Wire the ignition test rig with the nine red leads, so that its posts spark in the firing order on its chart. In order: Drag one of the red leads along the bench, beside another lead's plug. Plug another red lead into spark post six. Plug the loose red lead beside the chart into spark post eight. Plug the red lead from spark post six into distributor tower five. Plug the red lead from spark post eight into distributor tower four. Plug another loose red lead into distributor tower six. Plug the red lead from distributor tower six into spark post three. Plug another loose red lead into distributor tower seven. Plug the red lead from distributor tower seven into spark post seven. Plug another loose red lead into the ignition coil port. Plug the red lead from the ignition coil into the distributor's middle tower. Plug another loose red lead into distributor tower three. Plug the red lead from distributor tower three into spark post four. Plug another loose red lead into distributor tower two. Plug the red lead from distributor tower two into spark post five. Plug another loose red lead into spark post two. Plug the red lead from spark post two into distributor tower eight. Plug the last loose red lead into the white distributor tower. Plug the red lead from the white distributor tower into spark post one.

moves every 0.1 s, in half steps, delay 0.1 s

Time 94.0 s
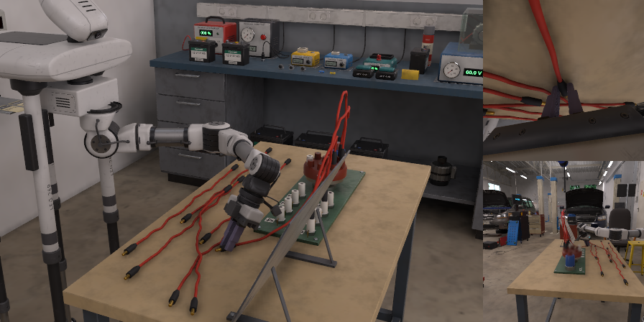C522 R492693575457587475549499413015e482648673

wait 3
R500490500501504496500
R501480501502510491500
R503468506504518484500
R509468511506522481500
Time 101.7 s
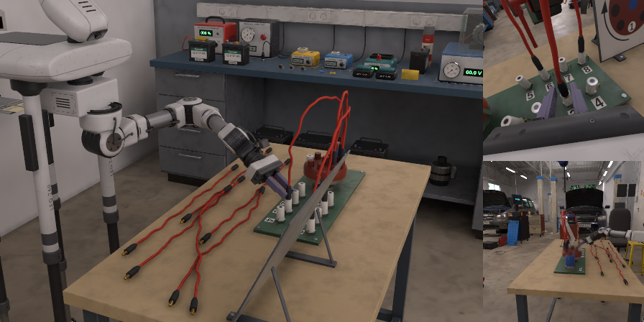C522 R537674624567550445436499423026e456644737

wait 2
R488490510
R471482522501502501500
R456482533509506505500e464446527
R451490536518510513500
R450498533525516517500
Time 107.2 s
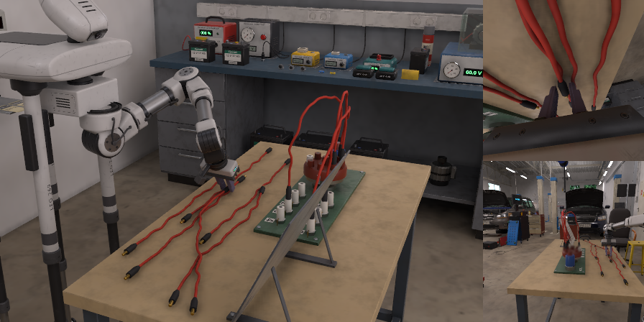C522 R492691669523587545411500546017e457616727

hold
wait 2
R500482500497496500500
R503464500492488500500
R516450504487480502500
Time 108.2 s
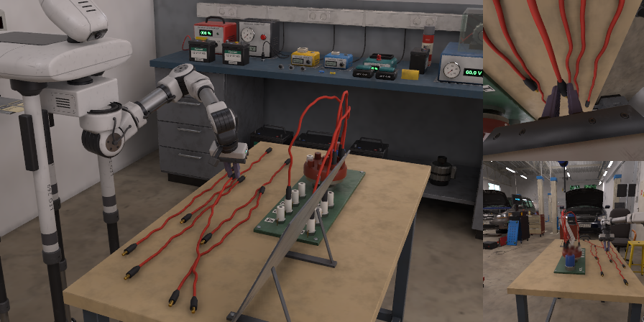C522 R498679671513592537404503526014e453614730

R557456512479466502500
R558458510476466502500
R560458509473468503500
R560462506470470500500
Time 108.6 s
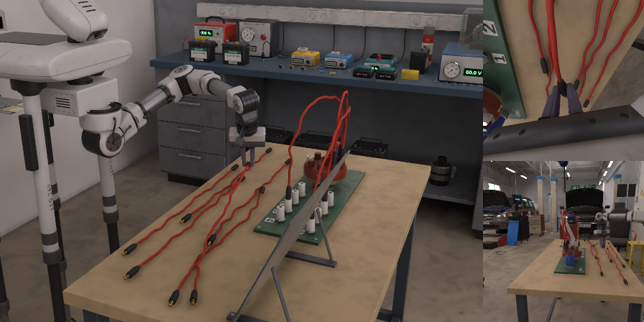C522 R509670673503597523400503501014e453615731

R559464500469474498500
R559470497466476496500
R559472495463480496500
R556478492462484495500
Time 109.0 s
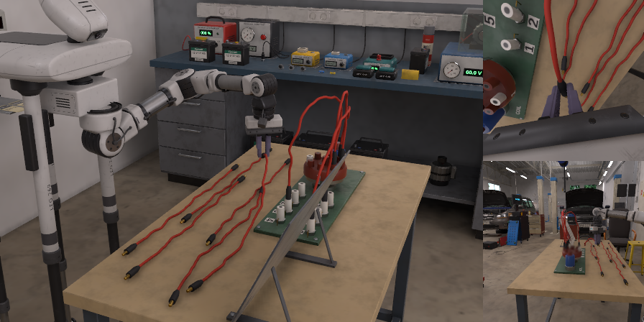C522 R521663674502600501402502483014e454619732

R553478489460488493500
R552482488460492490500
R552484488458492489500
R550484487460490488500
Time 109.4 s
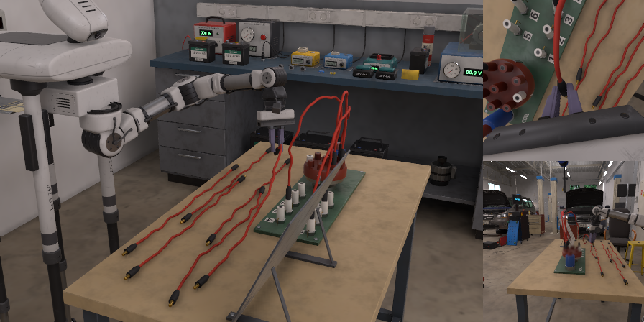C522 R532659672508596475403501475014e455625734

R550484487460488488500
R549486485463486487500
R547488484464482486500
R545490484465478484500
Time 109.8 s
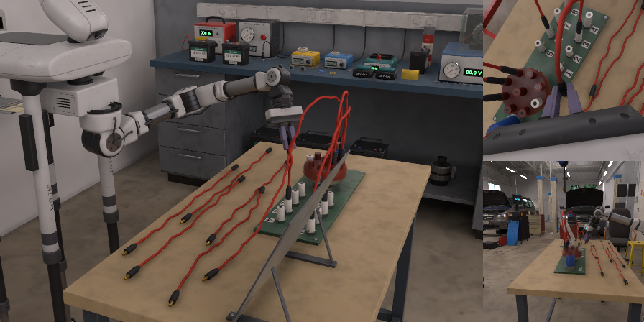C522 R542656669518586452406501466014e455634736

R543492485468476484500
R542494487470474483500
R540494486472474483500
R539494487472472483500
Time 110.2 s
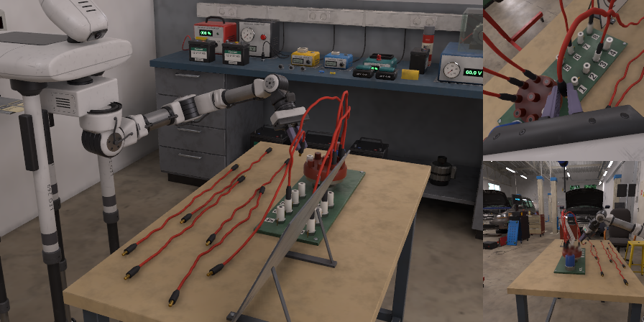C522 R551655667537571440413502450014e454642739

R539494487474472484500
R543498485477476487500
R546500482480480490500
R540502483486486492500
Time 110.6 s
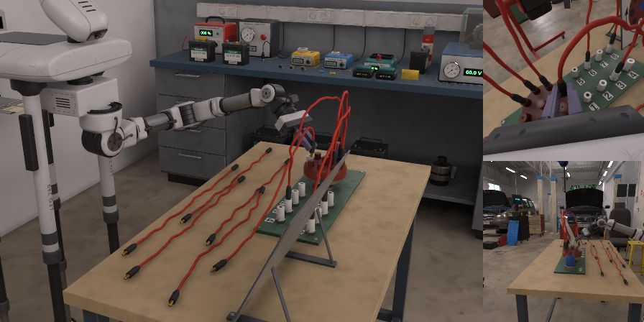C522 R559653664554556437424501436014e452649741

R529500489491490495500
R515498495
R506498497499498499500
hold
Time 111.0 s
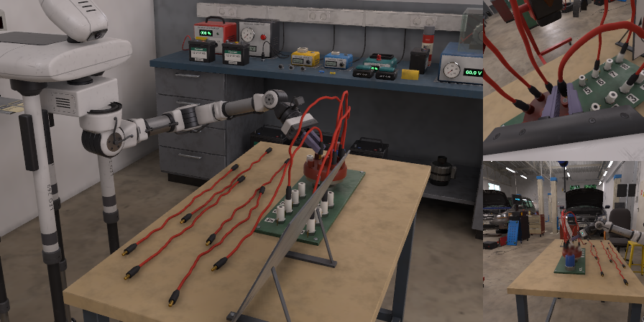C522 R564654662559551438428500431014e454651739

hold
hold
hold
hold
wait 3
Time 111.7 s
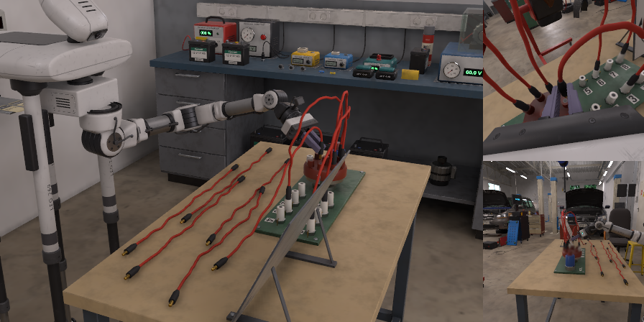C522 R564654662560550438428500431014e454651740

hold
hold
hold
hold
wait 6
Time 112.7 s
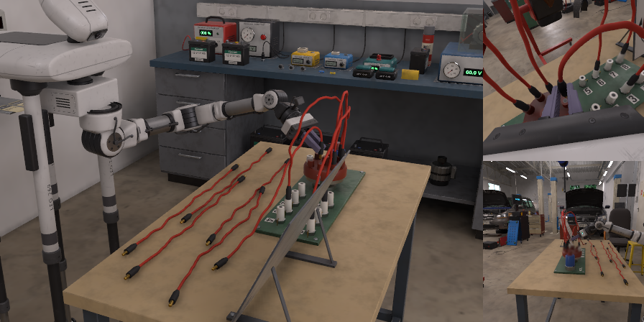C522 R564654662560550438428500431014e454651740

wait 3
R502510504496500499500
R505518507494500497500
R506524508494500497500
R504520504496500499500
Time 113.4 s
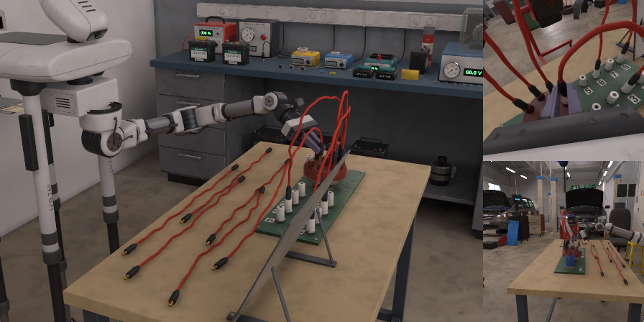C522 R565655663560549437428499431014e453654740

R503516503
R501514501
R499516501
R499520501
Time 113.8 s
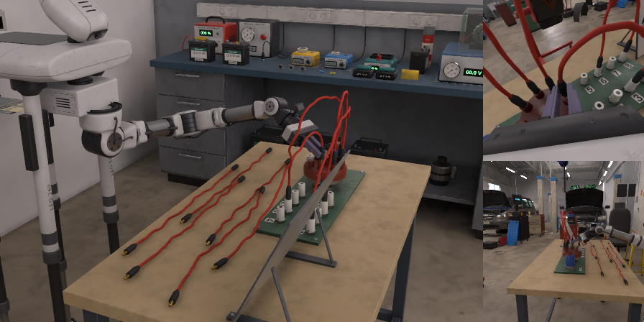C522 R565659664560547436428498431014e453657740

R500526500
R501528499
R501526499
R501530499
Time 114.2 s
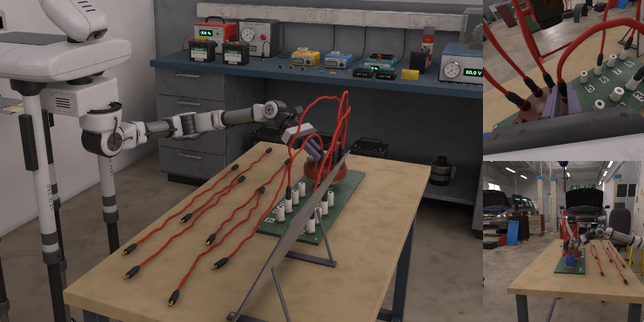C522 R565661664561546436428499431014e452659740

R501532499
R501522499
R501512499
R501500499
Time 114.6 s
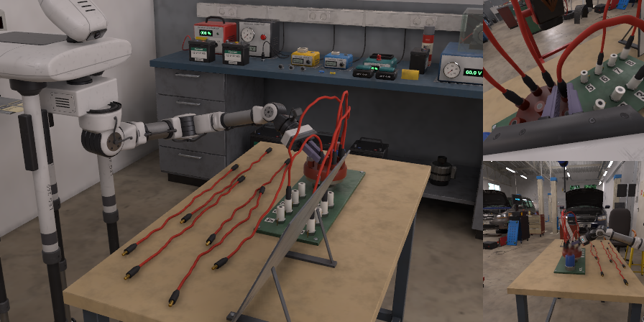C522 R565662664562545435428499431014e452660741

R501498499
hold
hold
hold
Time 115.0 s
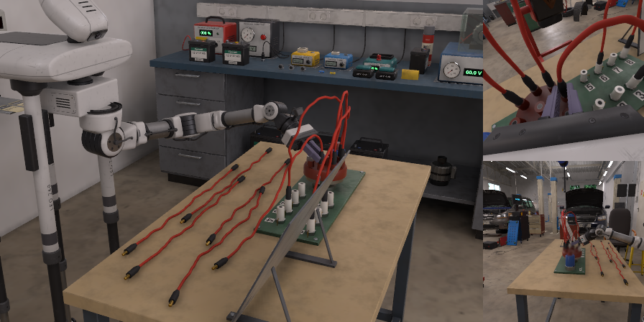C522 R565662664560547436428499431014e452659740

R500498500499500499512
hold
hold
hold
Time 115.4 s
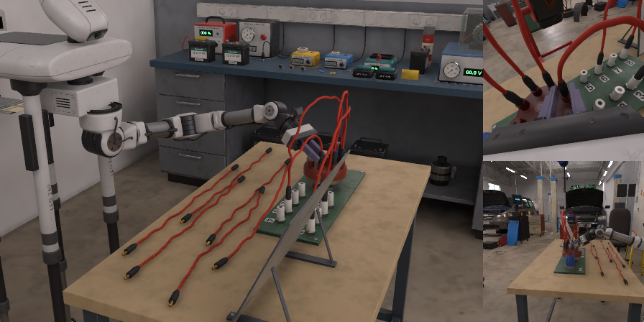C522 R565662664561547436428499431026e452659740

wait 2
R500500500
R499498501501500501500
R489492512503498503500
R477486522505494507500
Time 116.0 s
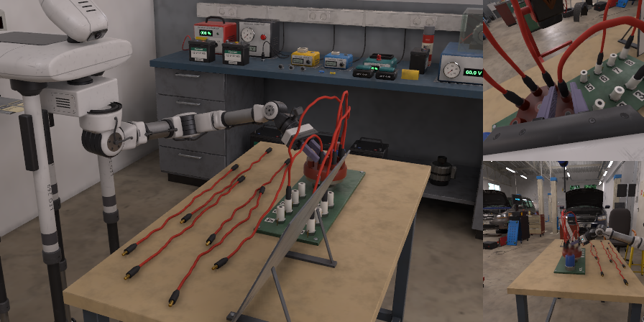C522 R565662664560547436428499431026e452659740

R462486527506486511500
R450490519511480515500
R444500505515474519500
R442508493517472523500e481426512
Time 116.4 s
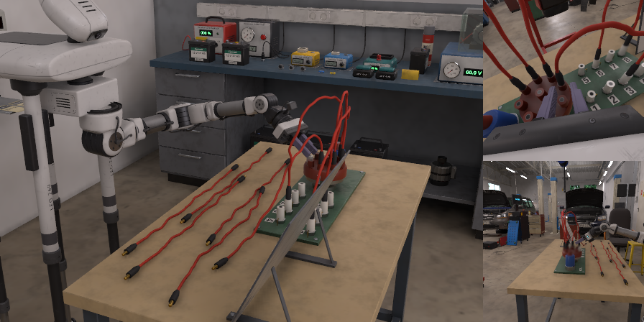C522 R557659668563555445436497424026e447652745

R441512487517470523500e492430500
R441512484517470523500e495428493
R440510477517470523500
R438510470515472525500
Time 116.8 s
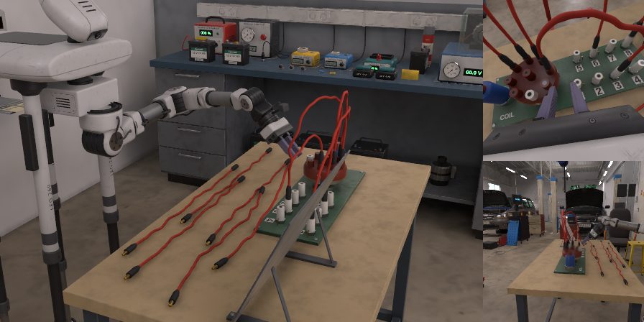C522 R545661665562570465453497412026e444637747

R439508460512472525500
R440508453510470525500
R440508442508470527500
R436508433507470528500e548466439
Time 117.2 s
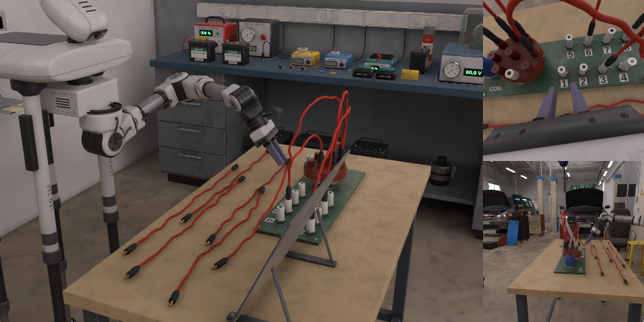C522 R533663656554582482472497404026e447623740

R437506423505470527500e559486432
R438504416504470525500e562492424
R440504409503470527500e567504415
R439506406503470527500e564506410
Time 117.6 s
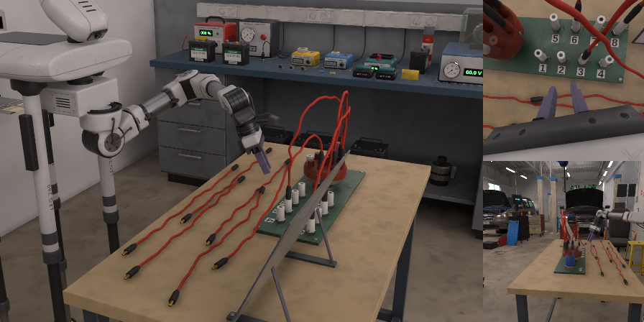C522 R521664640540592494493497400026e458618727

R441508405500470527500e556502407
R445508406498470526500
R448510406497470527500
R454512406495470526500
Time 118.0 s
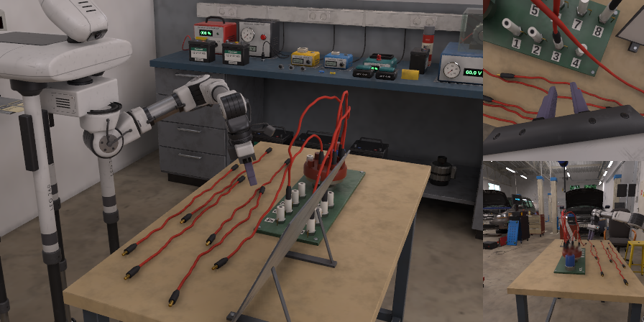C522 R509666621522597500514497401026e469619709

R459514405493470526500
R464514407490470526500
R468518408488470525500
R473520408487472523500
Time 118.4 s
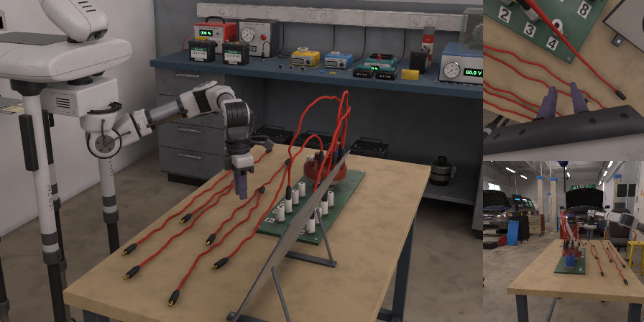C522 R501669602504600498535496406026e475620692

R478520409485472522500
R482520410483472522500
R482522413483470522500
R484522417484470523500
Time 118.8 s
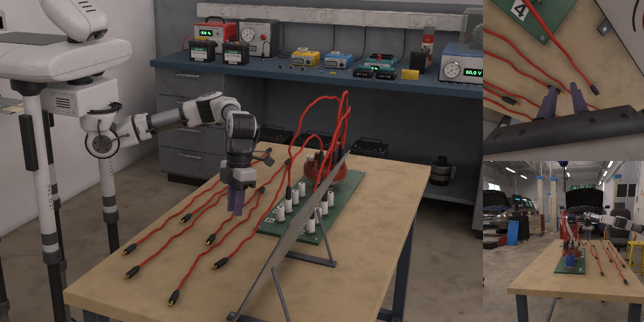C522 R497673584490599487554494416026e479625679

R484524423484472523500e510544460
R484526428483472522500e509544470
R486528438483472522500e508544480
R488526445484472520500e507544487
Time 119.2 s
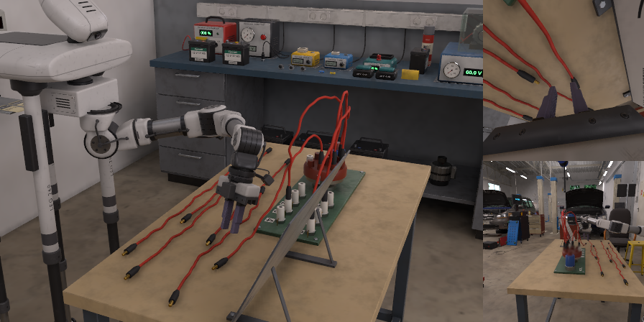C522 R494678569478594473570496429026e481633671

R490524455487476518500e505540491
R493520464489480515500e503532497
R496514478492486512500e501520501
R497510486495492509500
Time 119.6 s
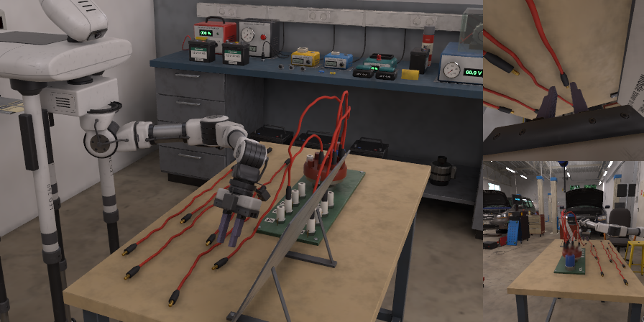C522 R492682560472588461581500441026e482641669

R500504494497496503500
R500502497
hold
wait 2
R494516495
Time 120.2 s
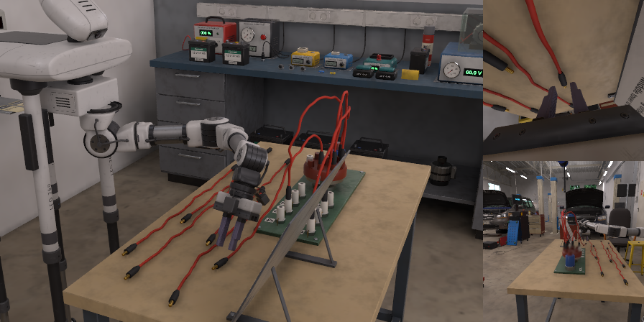C522 R492683559471587459582500443026e482643668

R490530488
R487540482499500499500
R488536484
R490530488
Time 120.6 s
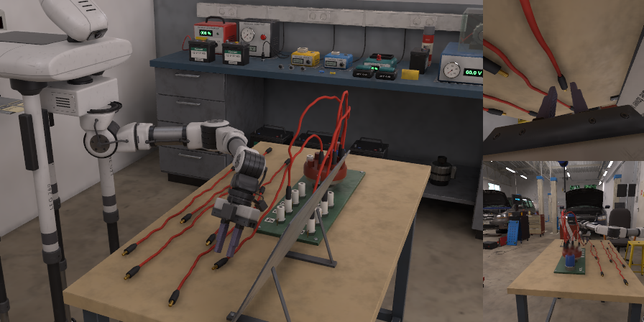C522 R491688557472587459582500443026e482645667

R493520490
R497512494
R500504497500498500500
hold
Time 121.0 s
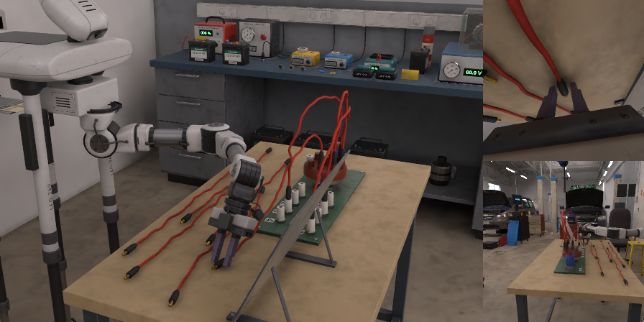C522 R489692555472587459582500443026e482647666

R501500501500500500474
hold
R500500500
hold
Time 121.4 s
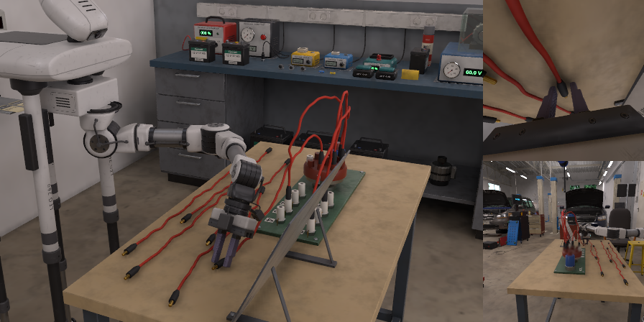C522 R489693555472587458582500443026e482647666

hold
hold
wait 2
R501488501503504497500
R504474504507510493500
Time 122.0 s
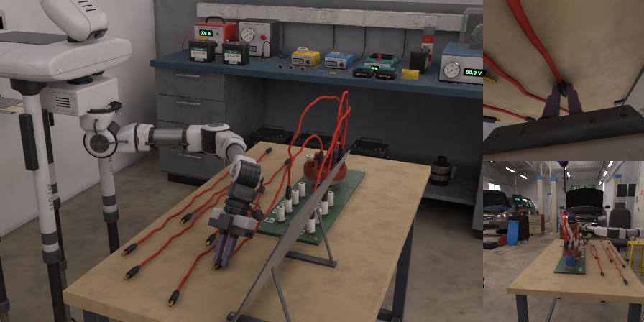C522 R489692555472587458582500443014e482647666

R510462509511516485500
R516462518515520481500
R529468527517524478500
R541478535519526477500
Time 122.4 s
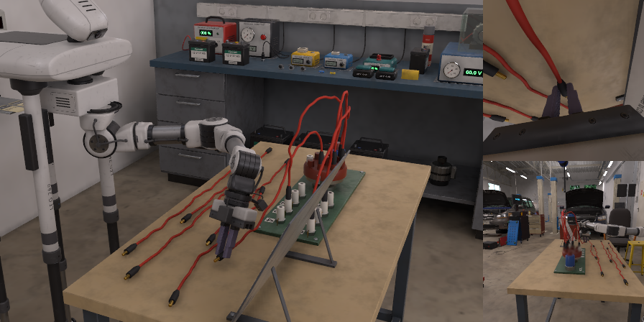C522 R491686557476591467577497436014e481640663

R551484539517528475500
R551484542519528474500
R551482542519528474500
R550482540520526475500
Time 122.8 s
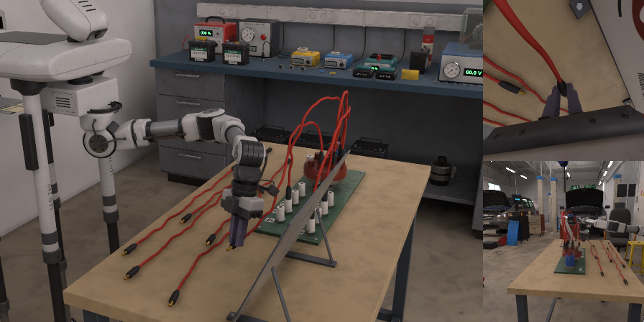C522 R500683564487598482562494422014e480633660

R551482539520526475500
R551482539519526474500
R554482542520524472500
R554484544520520469500
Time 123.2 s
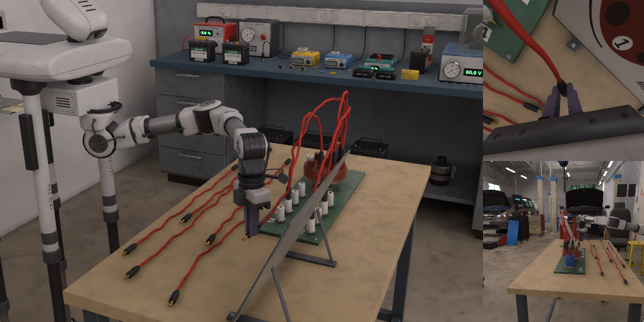C522 R510679572503600497546496411014e478626659

R556486546520516467500
R554486547517512464500
R554488547515506463500
R553488549514504461500e495478526
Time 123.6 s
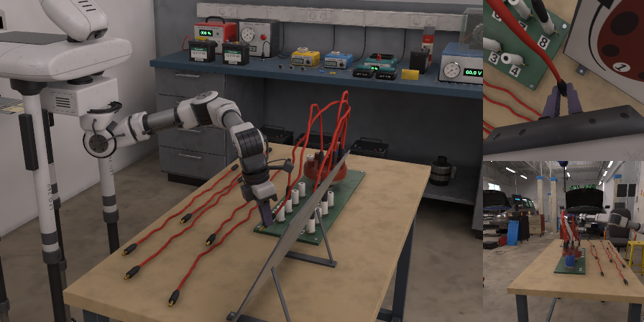C522 R521676581525596508534499406014e477620662

R552488547512504460500e501496531
R553486546512506460500e504506537
R551484545511508461500e506512544
R553482546511512461500e503506547
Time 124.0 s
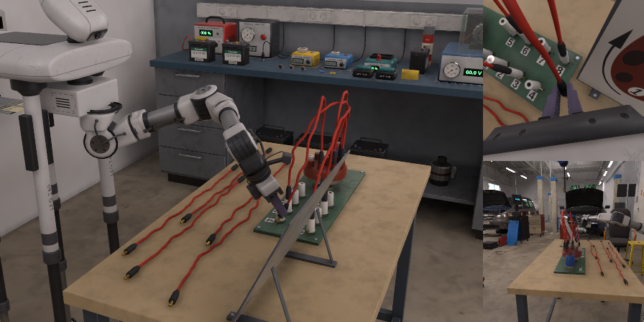C522 R531674591550585516531499405014e477618668

R553480546508516461500e502504554
R551478545507518463500e504512555
R550478543507518466500e501512558
R551480539507518466500e495502553
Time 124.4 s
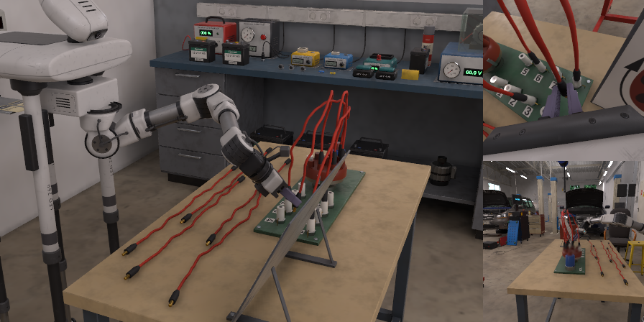C522 R542670600572568515521498402014e477620679

R556484530507514471500
R559492519505510480500
R551498506501506490500
R535502500
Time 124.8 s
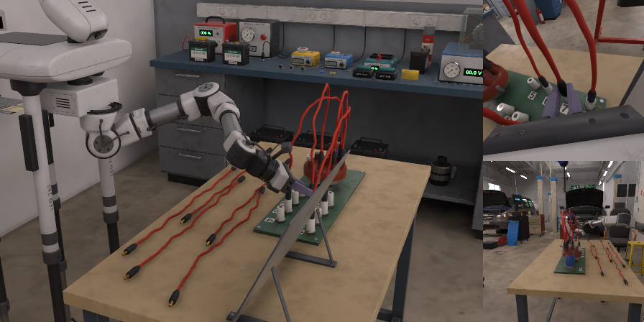C522 R553666606585552510511500401014e477621686

R515500498
hold
R500500500
hold
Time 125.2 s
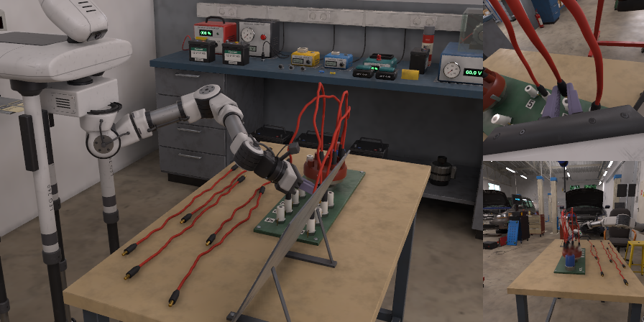C522 R557667607586550509510500401014e477622686

hold
hold
hold
hold
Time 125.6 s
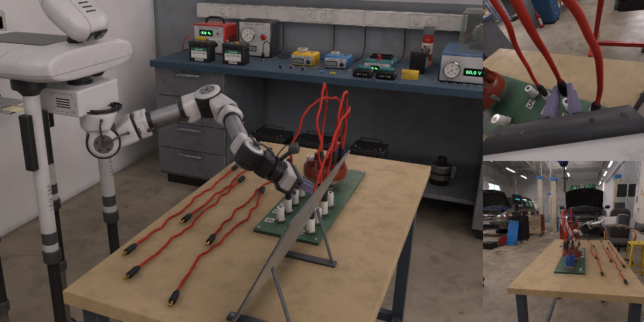C522 R557667607586550509510500401014e477622686

hold
hold
hold
hold
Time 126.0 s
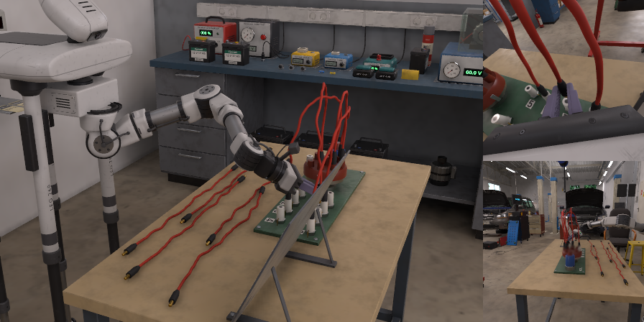C522 R557667607586550509510500401014e477622686

R499512501
R497522503
R499528504
R499524504
R499520501
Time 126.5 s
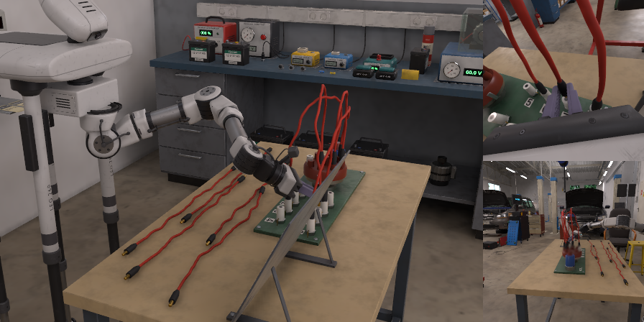C522 R557670607586550509510500401014e478624686

R500516500
R500516500
R500522500
R501530501
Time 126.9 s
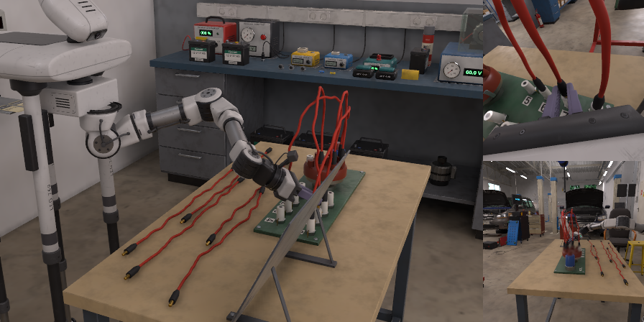C522 R557672607586550509510499401014e478625686

R503528500
R503528500
R503532500
R503532500
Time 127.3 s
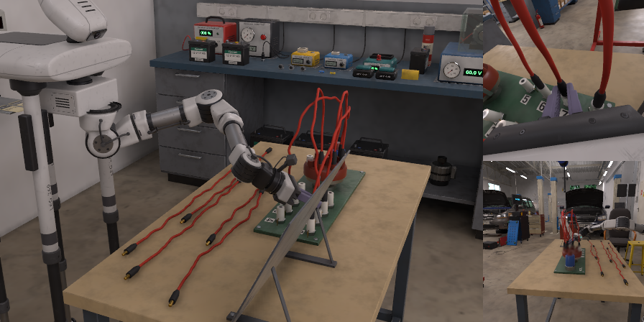C522 R556675607587549509510499401014e479627686

hold
R503514500
R503504500
R503500500
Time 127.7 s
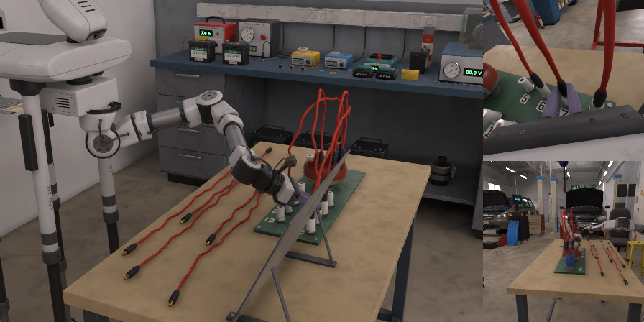C522 R556676607587549509510499401014e479627686

hold
hold
R503500500500500500513
hold
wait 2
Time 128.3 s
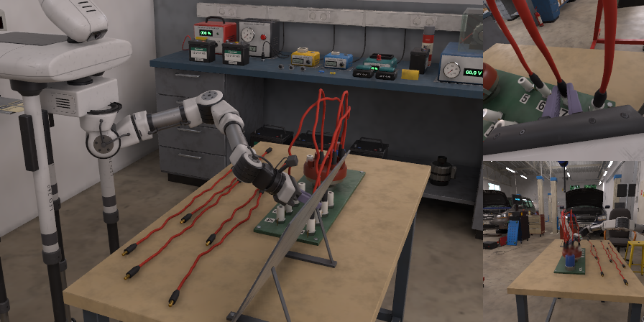C522 R557676607586551509510500401014e478627686

hold
hold
hold
hold
R483492498502504504500
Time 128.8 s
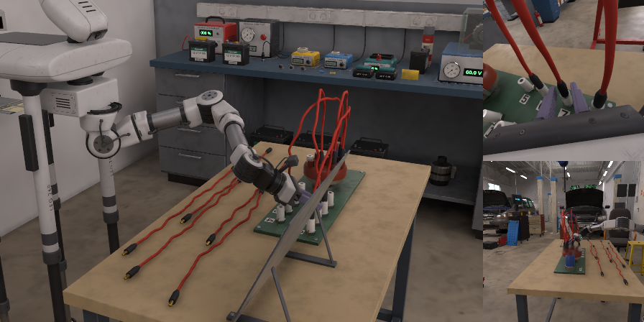C522 R557676607586550509510500401027e479627686

R464484497502510507500e491474519
R449480496503518514500
R443482500505524518500
R443492502505528524500e484486553
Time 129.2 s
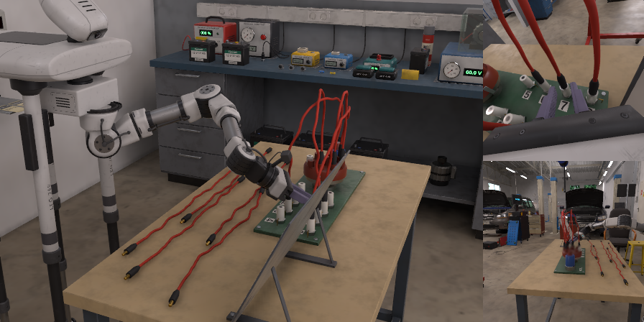C522 R550673607583556502502502400027e477623689

R445496504505532524500e488512560
R446500505504534525500e488520560
R448502509505534527500
R448500515508532527500
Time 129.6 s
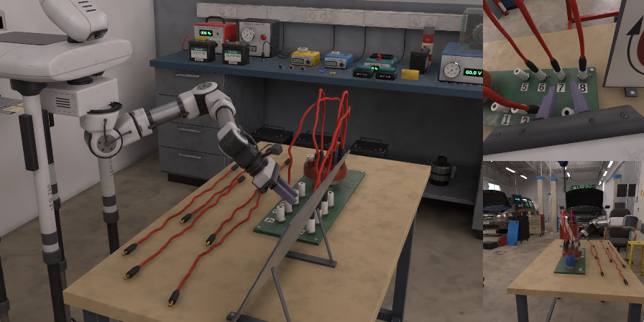C522 R539672607572568487479503402027e474623701

R450500522508532527500
R455500532508532527500
R461500546511530526500
R466498558514530526500
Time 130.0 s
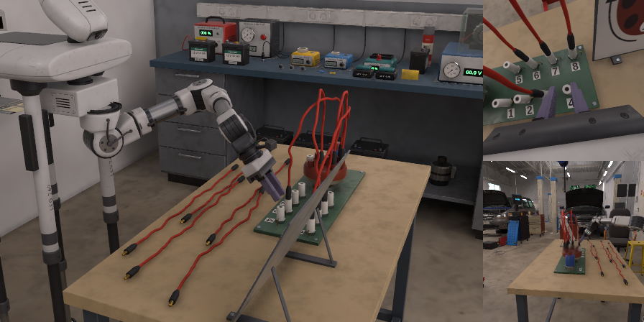C522 R529671612555580477458503409027e470623710

R469498569515530525500
R477500582517530526500
R480500593518528525500
R486498604520528526500
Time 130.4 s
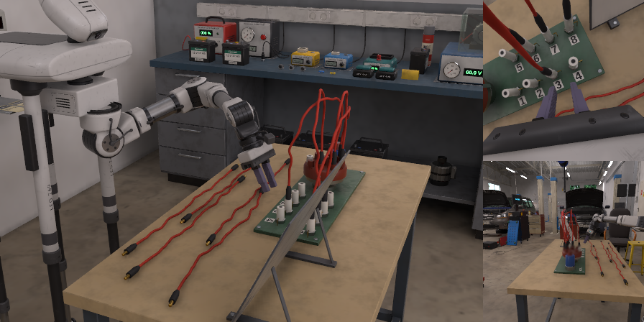C522 R523671627535591477439503421027e465623721

R492496612521528525500
R496498616522528523500
R499500619525528520500
R502502619525528517500
